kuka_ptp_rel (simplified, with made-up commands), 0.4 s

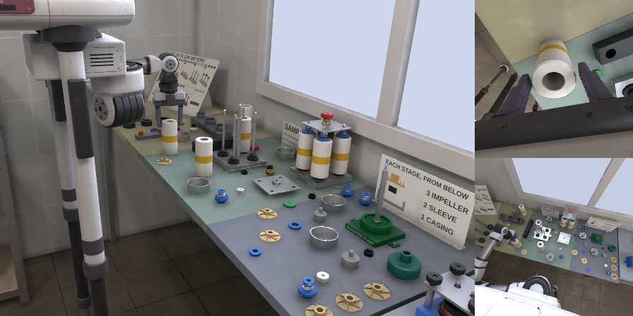R joints -110 93 85 116 85 93 94, 511 346 117, 1 0 -100, 98 -18 1, 68. Torso joints 664. Base. Camera -38 -1109 588, 47 80 -36, 87 -49 4

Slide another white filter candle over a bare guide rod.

PTP_REL {A1 -0.03, A2 -0.28, A3 0.52, A4 0.10, A5 0.46, A6 -0.33, A7 -0.01}
GRIP(53.3)
